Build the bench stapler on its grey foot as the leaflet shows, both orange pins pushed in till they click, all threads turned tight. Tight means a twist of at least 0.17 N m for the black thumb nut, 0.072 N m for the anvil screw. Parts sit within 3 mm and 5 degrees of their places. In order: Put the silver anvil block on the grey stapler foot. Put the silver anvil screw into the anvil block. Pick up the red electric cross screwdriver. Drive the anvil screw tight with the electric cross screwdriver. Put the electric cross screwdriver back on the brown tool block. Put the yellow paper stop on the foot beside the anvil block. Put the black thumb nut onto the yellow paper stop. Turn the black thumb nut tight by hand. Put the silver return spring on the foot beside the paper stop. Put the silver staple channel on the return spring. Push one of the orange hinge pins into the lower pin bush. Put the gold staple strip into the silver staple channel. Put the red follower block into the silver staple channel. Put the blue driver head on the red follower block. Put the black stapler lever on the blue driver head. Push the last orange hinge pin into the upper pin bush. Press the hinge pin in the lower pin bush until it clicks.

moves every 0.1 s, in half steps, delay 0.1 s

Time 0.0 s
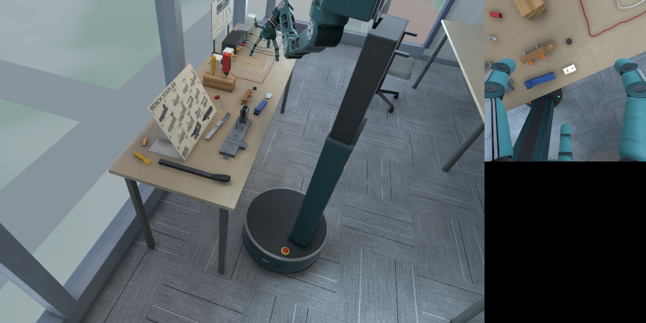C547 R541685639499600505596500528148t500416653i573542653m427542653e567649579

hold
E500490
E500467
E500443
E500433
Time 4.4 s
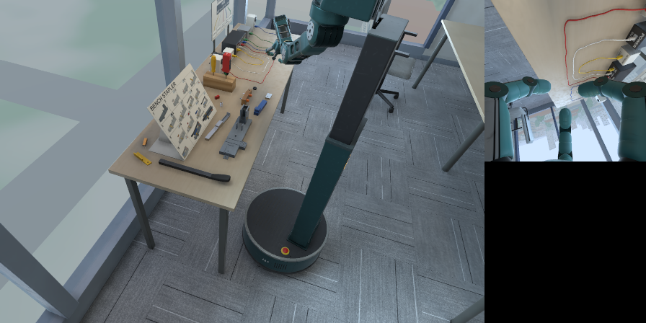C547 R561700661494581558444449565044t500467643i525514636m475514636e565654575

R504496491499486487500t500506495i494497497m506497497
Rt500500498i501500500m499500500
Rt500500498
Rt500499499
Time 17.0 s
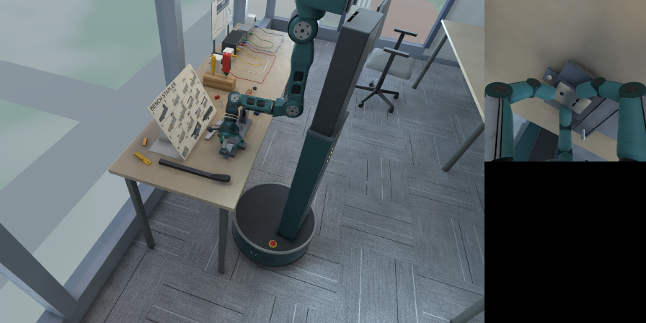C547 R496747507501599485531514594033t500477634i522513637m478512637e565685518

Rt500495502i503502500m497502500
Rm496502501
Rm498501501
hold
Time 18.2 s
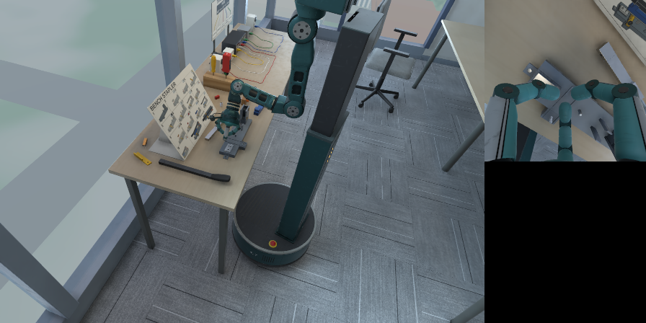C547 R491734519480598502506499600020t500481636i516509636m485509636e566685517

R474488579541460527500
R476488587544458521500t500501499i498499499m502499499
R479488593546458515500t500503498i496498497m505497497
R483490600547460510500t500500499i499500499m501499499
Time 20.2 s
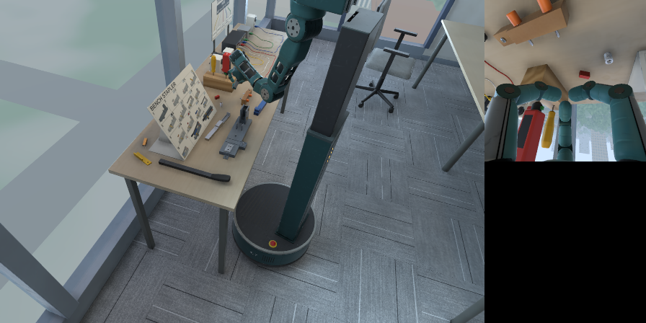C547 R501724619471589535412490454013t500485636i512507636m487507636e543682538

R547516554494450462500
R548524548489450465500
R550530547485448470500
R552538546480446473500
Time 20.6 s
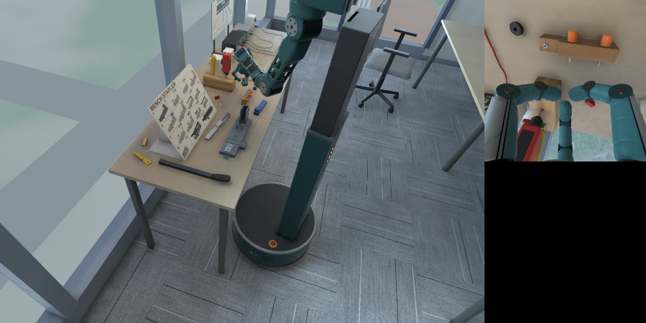C547 R512729630486597520435507424013t500485636i512507636m487507636e542680547

R552546542479448475500
R541550532481460483500
R528550521484472488500
R514530508493484495500
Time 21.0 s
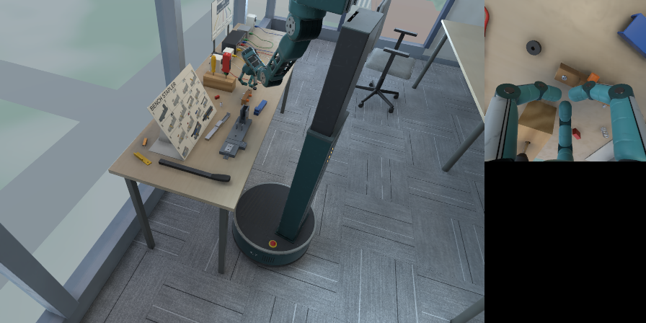C547 R523739638498600502466501406013t500485636i512507636m487507636e542675558

R504510500
R501502497502500499500
hold
hold
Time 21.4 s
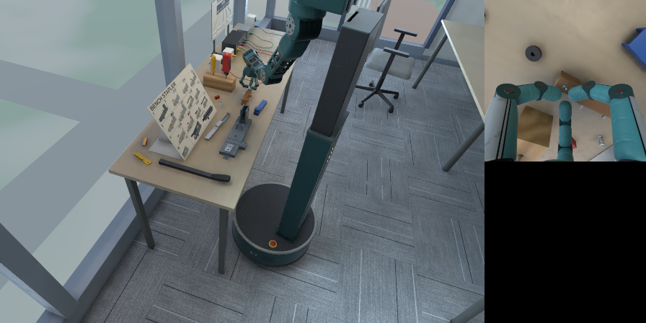C547 R524742638500600500470500405013t500485636i512507636m487507636e542674561

R500512500
R500524500
R500524500
R500520500
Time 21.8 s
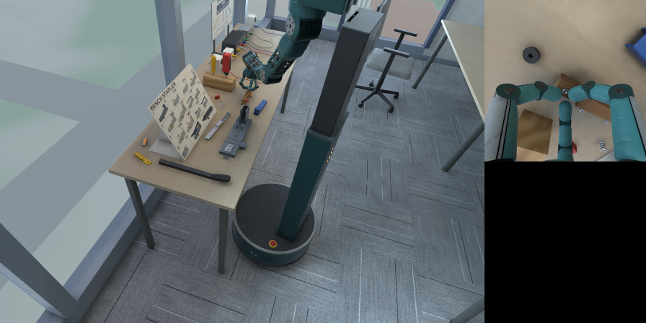C547 R524745638500600500470500405013t500485636i512507636m487507636e542673561

R500512500
R500504500
hold
Rt500503500i498499500m502499500
Rt500505500i496498500m504498500
Rt500505500
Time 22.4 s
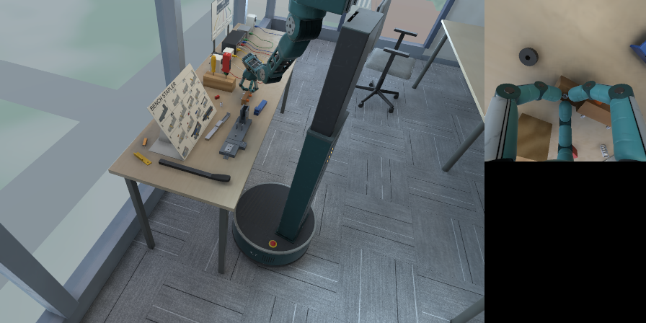C547 R524747638500600500470500405012t500486636i512507636m487507636e542673562

Rt500505500i496498500m504498500
Rt500502500i500500501m504498500
Rt500500499i499499499m501500499
Rt500502498i496498497m503498497
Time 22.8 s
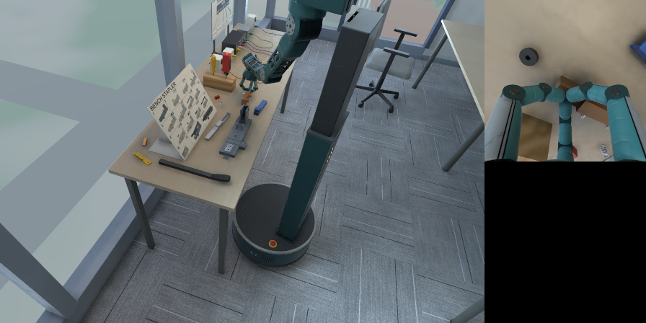C547 R524747638500600500470500405004t500490637i510506637m491505637e542673562

Rt500503497i495497496m504498496
Rt500502499i497498498m502499498
R500494500m503499498
R500488500m502499499
R501486502
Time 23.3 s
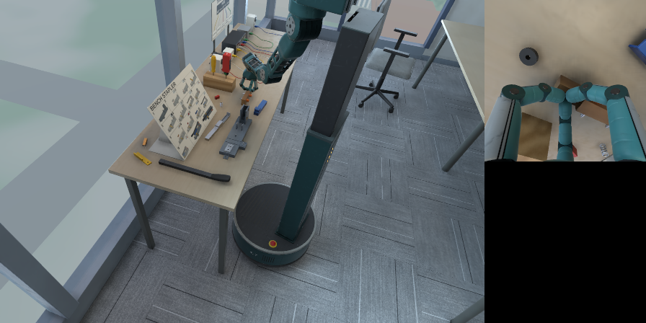C547 R524746638500600500470500405004t500490636i509505636m491505636e542673562

R500486500
R500484500
R500486500
R500490500
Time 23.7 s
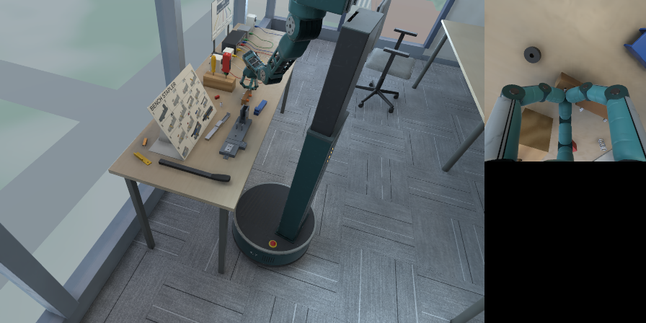C547 R524743639500600500470500405004t500490636i509505636m491505636e542674561

Ri497498498
Rm503498498
hold
R498498497500498500500
R489484481500494500500
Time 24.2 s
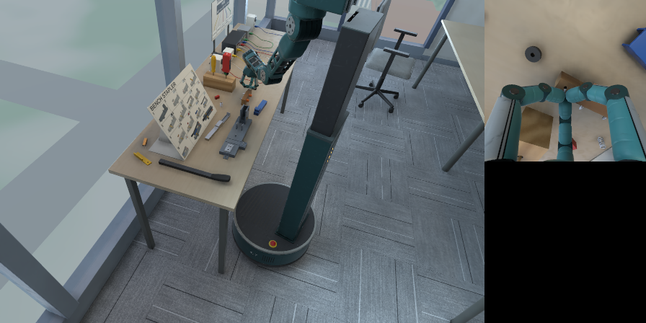C547 R524742638500600500470500405003t500490636i509505636m491505636e542674561

R480470461501488502500m502499499
R466468437501478502500
R454472416499472503500m503498498
R449476407499470503500t500502498i497498497
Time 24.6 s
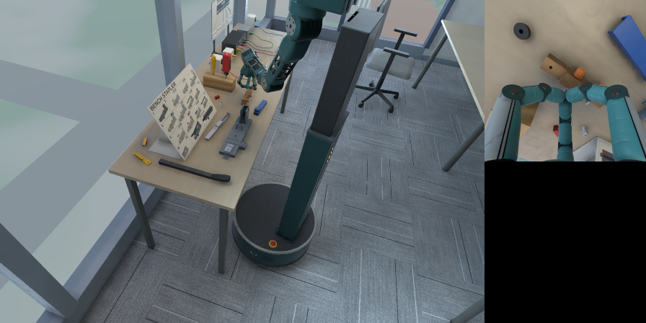C547 R518736628499600501482501402003t500490636i509505636m491505636e543678552

R450478404498468501500t500503498i496497497m504498497
R451482406497468499500
R451484406497468499500
R451486403499466498500
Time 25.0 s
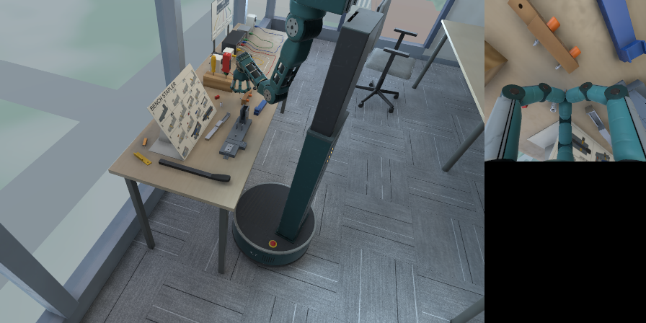C547 R507732607499600500506501400003t500490636i509505636m491505636e546683537

R452488401499466498500
R457490400497466499500
R460492398497464499500
R465496398497460499500
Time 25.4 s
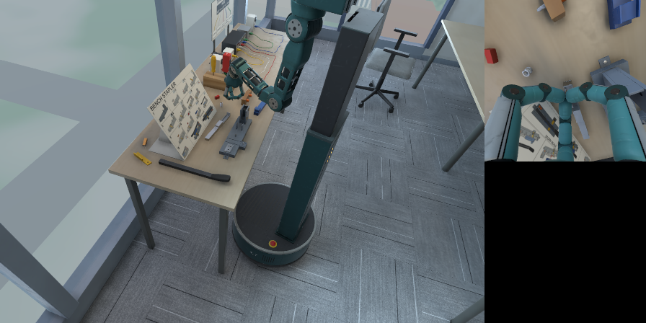C547 R498729585500600500531500405003t500490636i509505636m491505636e551685527

R470500395499460498500
R474504395499460498500
R480506394497458499500
R487510392498458501500
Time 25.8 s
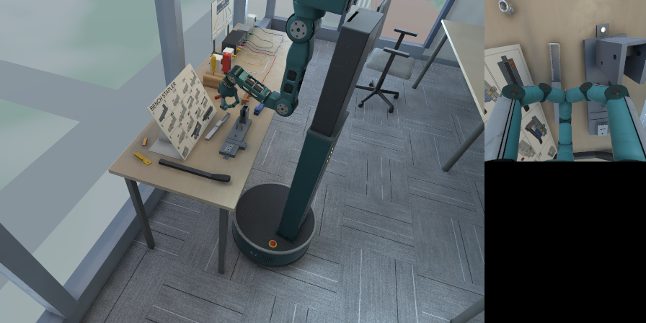C547 R491729563501600501558500419003t500490636i509505636m491505636e558686520

R491512392498460501500
R498514393498462501500
R503516392498464501500
R510518393498466501500
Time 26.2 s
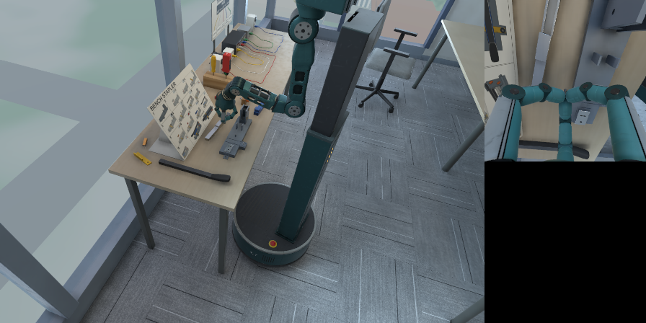C547 R490731539501600502580500440003t500490636i509505636m491505636e567685518

R514522395497468502500
R516526396496470500500
R517532400496472500500
R515538422497478502500
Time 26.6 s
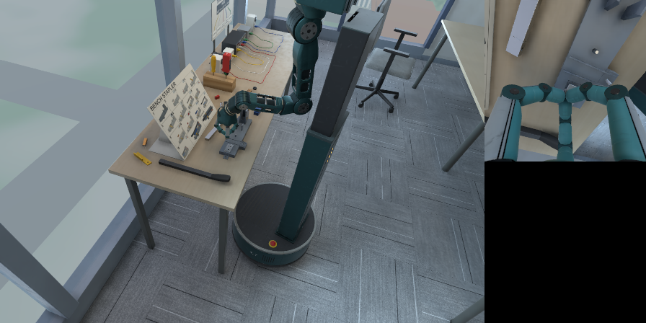C547 R494736516500600501592500461003t500490636i509505636m491505636e573684523

R510540446498486501500
R506526471497494499500
hold
hold
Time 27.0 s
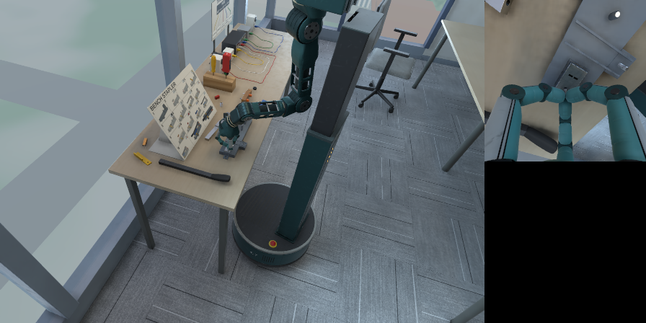C547 R496742506500600500595500469003t500490636i509505636m491505636e573684526

hold
R500502500
R499506498
R499510498
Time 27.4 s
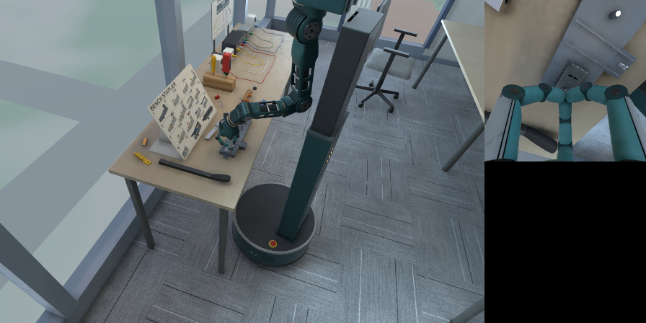C547 R496743506500600500595500469003t500490636i509505636m491505636e573684526

R499510498
R500506500
hold
hold
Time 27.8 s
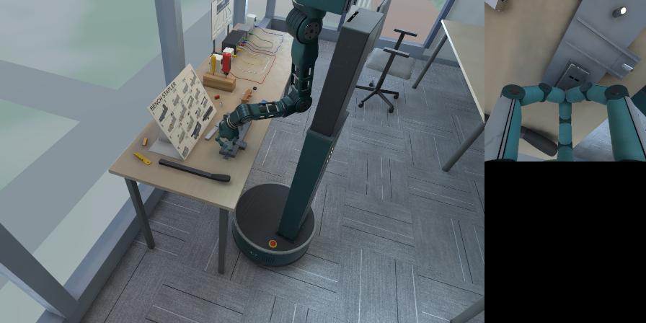C547 R496744506500600500595500469003t500490636i509505636m491505636e573684526

R501508502
R501514502t500501499i498498498m502498498
R500510500i498498498m502498498
Ri498498498
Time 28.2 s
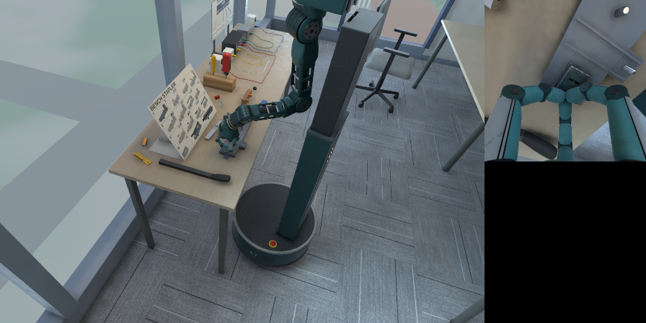C547 R496746506500600500595500469003t500490636i509505636m491505636e573684526

Rt500502499i498498498m503498497
Ri498498499m503498498
Rt500501499i499498499m502498498
Rt500501500i499499500m501499500
Rt500499500i501500500m499500500
Rt500498500i501501500m499501500
Rt500497500i502501500m498501500
Rt500497500i503502500m497502500
Rt500496500i504502500m496502500
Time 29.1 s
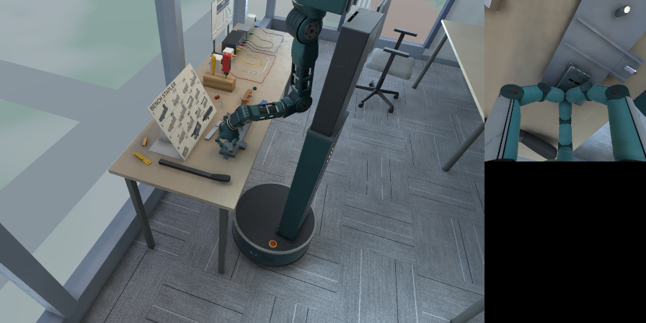C547 R496746506500600500595500469006t500489636i510506636m490506636e573684526

hold
hold
hold
hold
hold
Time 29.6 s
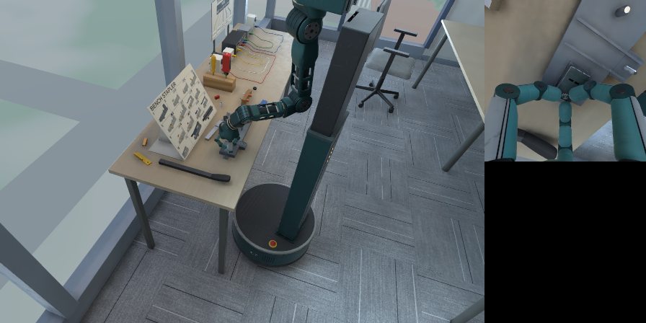C547 R496746506500600500595500469014t500485636i513508636m486508636e573684526

R500486500
R500472500
R500466500
R500468500
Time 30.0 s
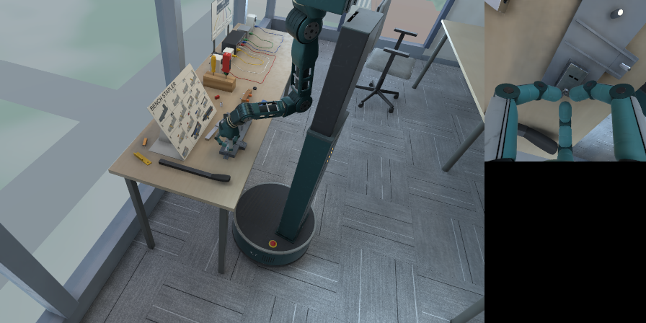C547 R496742506500600500595500469014t500485636i513508636m486508636e573684526

R500480500
hold
hold
hold
Rt500497503i503502503m498501503
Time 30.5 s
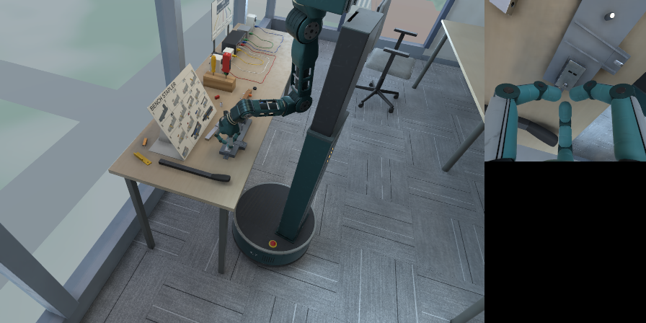C547 R496739506500600500595500469014t500485636i513508636m486508636e573684526

Rt500483512i515509512m485508512
Rt500463518i536521519m464521519
Rt500443514i547527514m453527514
Rt500452505i543525505m457525505
Rt500469499i528516498m472516498
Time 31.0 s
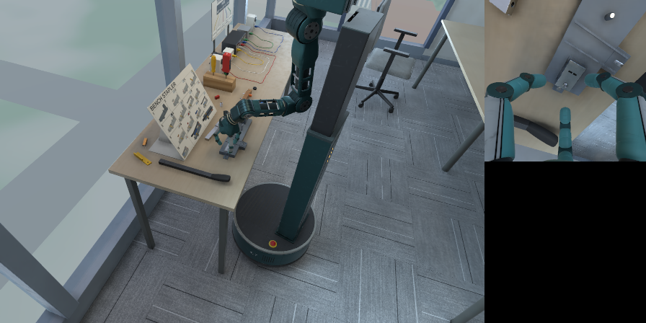C547 R496739506500600500595500469084t500450654i544525655m456525655e573684526

Rt500485497i515509497m485509497
Rt500493499
hold
hold
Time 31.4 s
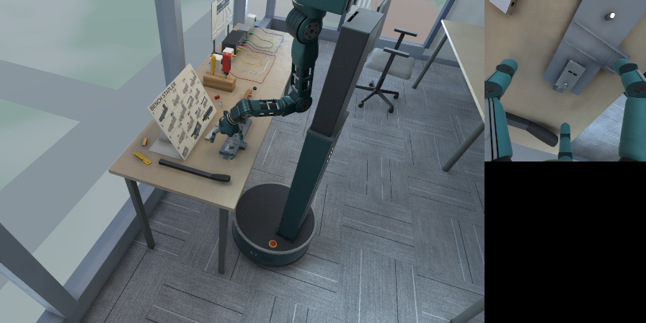C547 R496739506500600500595500469148t500417653i572542653m428541653e573684526

hold
R493480520503506505500t500510500i495497500m505497500
R484462541507516512500t500513500i490494500m510494500
R479454563510526517500i490494500m510494500
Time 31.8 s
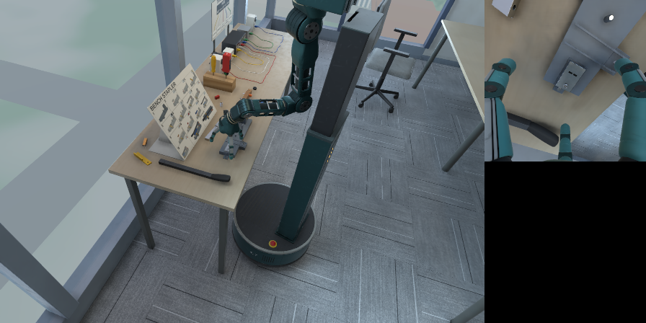C547 R495737508498600501595502467148t500418653i572542653m428541653e574684526

R473450582510534522500t500508500i490494500m510494500
R471450590508536523500t500505500i490494500m510494500
R472454592509536525500t500505500i490494500m510494500
R473454594510536526500t500505500i490494500m510494500
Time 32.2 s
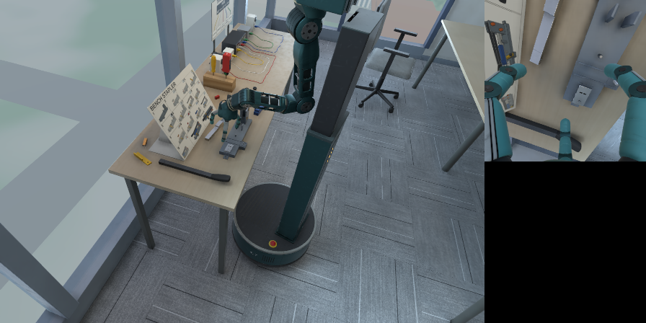C547 R489726524484598509583518447119t500431653i559534653m442534653e576684524

R476456595508536526500t500506500i490494500m510494500
R480456597508536526500t500507500i490494500m510494500
R482456598508534526500t500508500i490494500m510494500
R486458600505532525500t500509500i491495500m509495500
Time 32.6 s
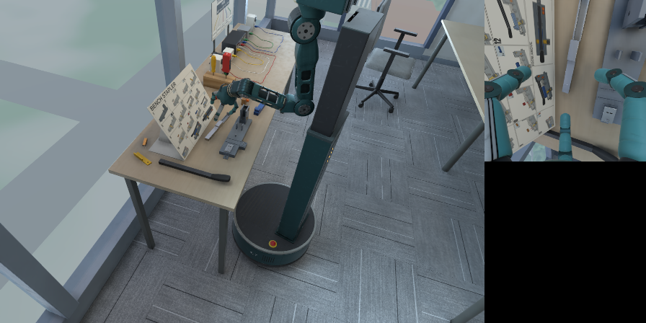C547 R483716546470593520561535429096t500438653i547527653m454527653e576684519

R489460601504530523500t500509500i496498500m504497500
R492460599503530521500t500509500i496498500m503498500
R496462601502528520500t500510500
R499464602502526515500t500501499i495497499m505497499
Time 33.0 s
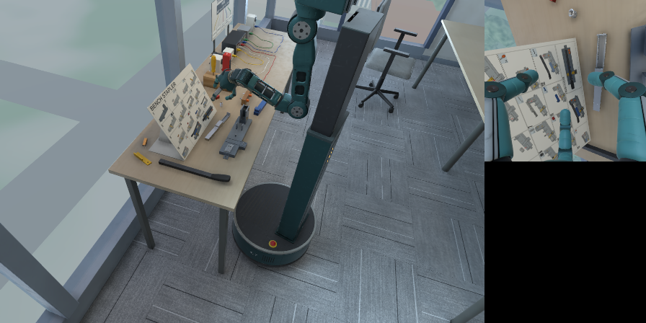C547 R481707568460587530535545418078t500449653i539523653m461523653e570685516

R501466606501526513500t500504499i492495498m509495498
R502470605499526510500t500501500i499500500m501500500
R502472605499524505500t500506500i498499500m502499500
R503476606496520500500t500502500i504503501m495503501
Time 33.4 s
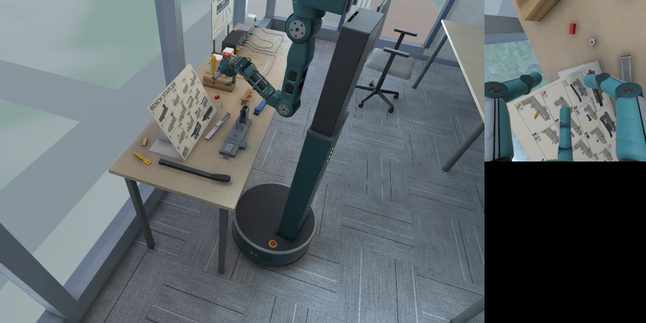C547 R481700591458583538514547413065t500454652i533519651m467519652e558686520

R504480608492520493500
R505482610487518489500
R507482609484516484500
R510482610476514479500
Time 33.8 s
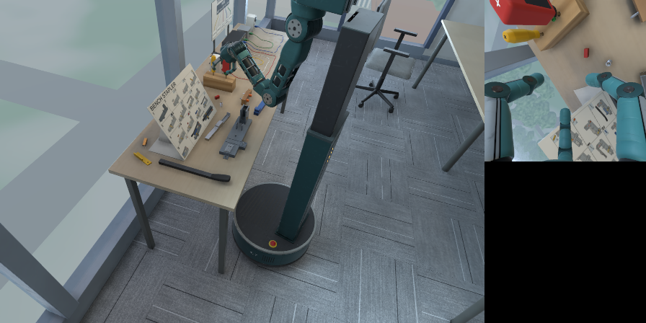C547 R482695615467587537502540409069t500456652i537521652m463521652e543683535

R509482608473512477500
R509484601470512476500
R511486595465510476500
R511496584467508479500
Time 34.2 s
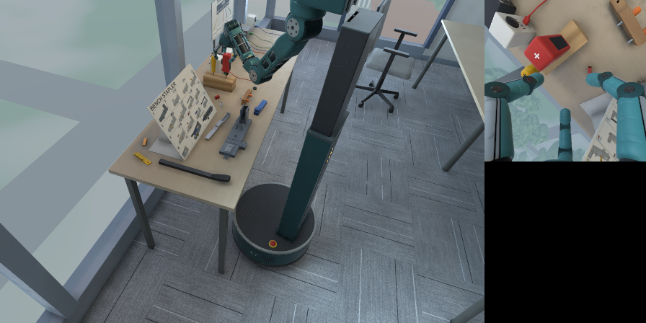C547 R485692638486597521499521402070t500456652i537521652m462522652e528669561

R510512566474506483500
R505516541484504488500
R502508515494502494500
hold
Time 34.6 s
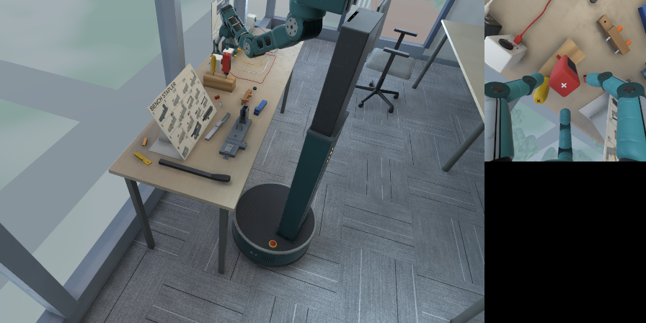C547 R487693652499600500495500400070t500456652i537521652m462522652e521649580

hold
hold
hold
hold
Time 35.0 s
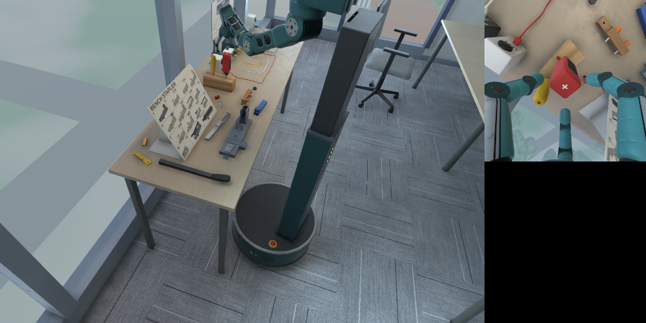C547 R487693652500600500495500400070t500456652i537521652m462522652e521648580

R498502501
hold
hold
R500502500
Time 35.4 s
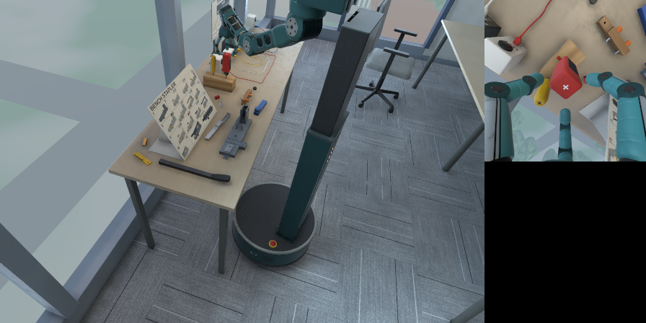C547 R487694653500600500495500400070t500456652i537521652m462522652e520648580

R503518501
R505534501500502500500
R505542501
R502544499501502502500
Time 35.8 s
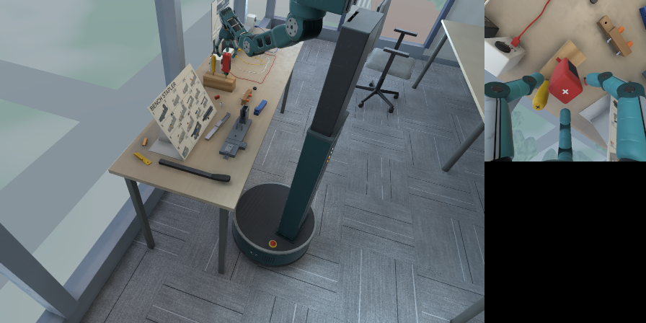C547 R487698653500600500495500400070t500456652i537521652m462522652e521649579

R499546498
R499546498500500500500
R500546500
R500546500
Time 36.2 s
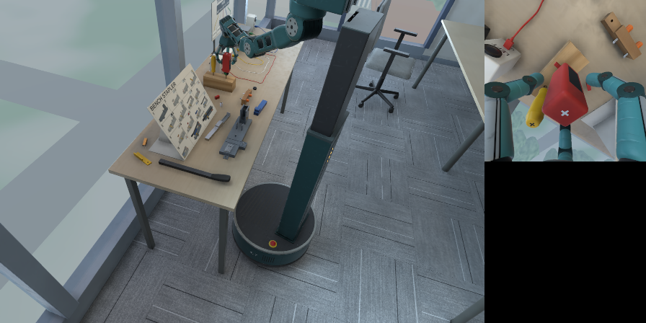C547 R488708653500600500494500400070t500456652i537521652m462522652e521650579

R500546500
R500542500
R500524500
hold
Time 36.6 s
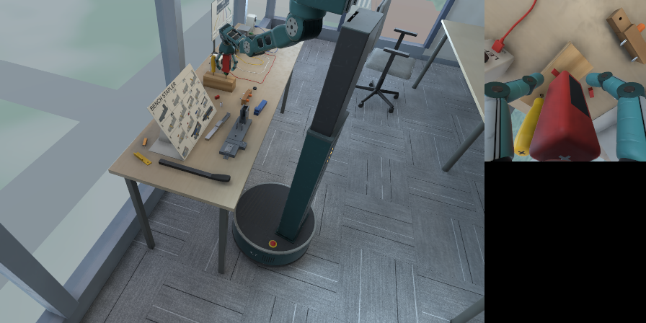C547 R488718653500600500494500400070t500456652i537521652m462522652e521649580

hold
Rt500502500i498499500m502499500
Rt500505500i496498500m504497500
hold
Rt500505500i496497500m504497500
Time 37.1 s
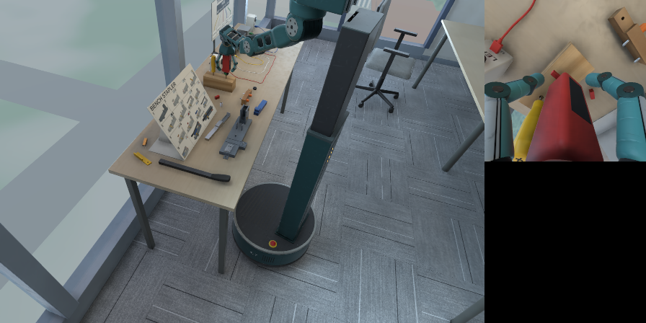C547 R488719653500600500494500400067t500458652i536521652m464521653e521649580

Rt500505500i496497500m504497500
Rt500505500i496497500m504497500
Rt500505500i496497500m504497500
Rt500505500i496498500m504497500
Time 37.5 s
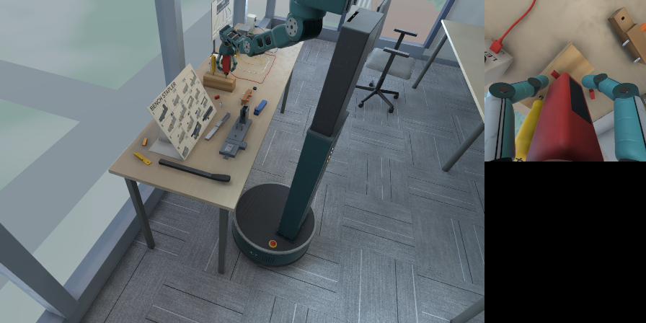C547 R488719653500600500494500400055t500464652i531518652m469518653e521649580

Rt500505500i496498500m504497500
Rt500504500i496498500m500500499
R500500500t500504500i496498500m499500500
Rt500501500i499499500m502499500
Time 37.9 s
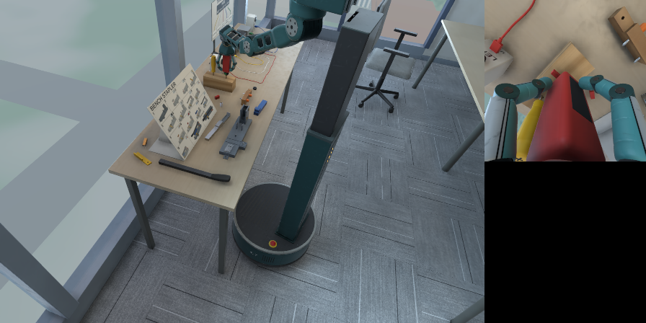C547 R488719653500600500494500400046t500470652i527515653m470517652e521649580

Rt500509497i488493495m515491495
Rt500518492i477487488m527484488
Rt500524488i470483482m533481481
R500492500m532482482
R500484500t500523490i471484484
R501472502t500522490
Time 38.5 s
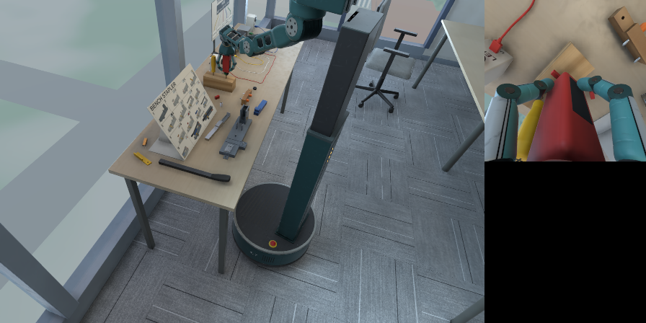C547 R488718652500600500494500400042t500473651i524514651m473516652e521649579

R500464500
R500450500i472484484
R500440500
R500438500
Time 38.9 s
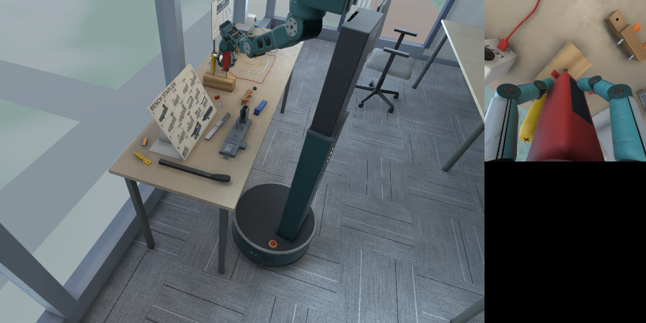C547 R487711653500600500494500400041t500473651i524514651m473516652e521650579

R500444500
R500464500
hold
hold
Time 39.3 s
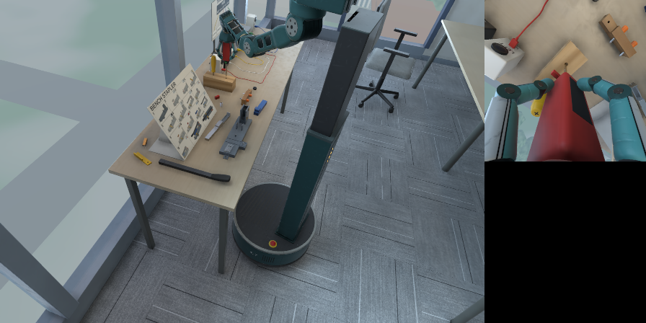C547 R487700653500600500494500400041t500473651i524514651m473516652e521650579

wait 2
Ri471485484
R501496497i471485484
R502494496i471485484
Ri471485484
